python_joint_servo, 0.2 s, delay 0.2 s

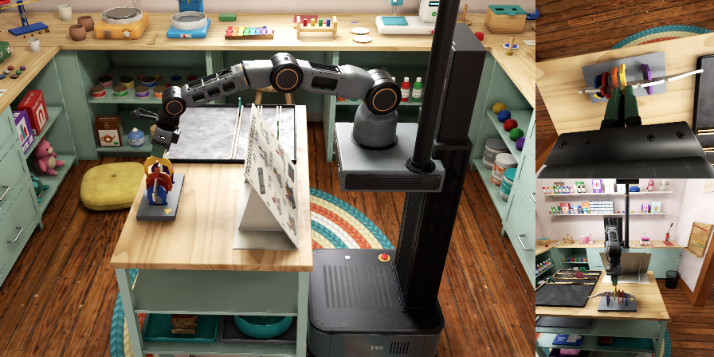R joints -10 67 40 -4 52 -169, 746 123 952, 37 0 -93, 1 -100 0, 5. Torso joints 536. Base. Camera 362 1639 1879, 2 -83 -56, -100 -2 -1
arm.servo_j([-0.178, 1.177, 0.699, -0.067, 0.902, -2.942])
arm.gripper.move(0.005)
torso.move(0.536)
base.move(0.000, 0.000, 0.000)

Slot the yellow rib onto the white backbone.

arm.servo_j([-0.175, 1.185, 0.703, -0.066, 0.892, -2.943])
arm.gripper.move(0.003)
